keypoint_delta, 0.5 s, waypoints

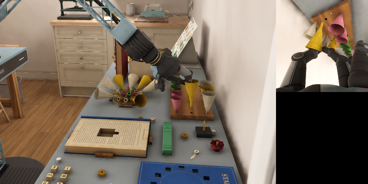R 188 400 1075, 68 63 38, -68 32 66, 0, tips 0 -13 175, 30 113 167, 0 8 178, -30 108 170. Base. Camera 1379, 0 38 92, 100 0 0

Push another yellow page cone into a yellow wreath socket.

R407435560466546457460555426t500506498i500497502m500489495r500501499 B500500500
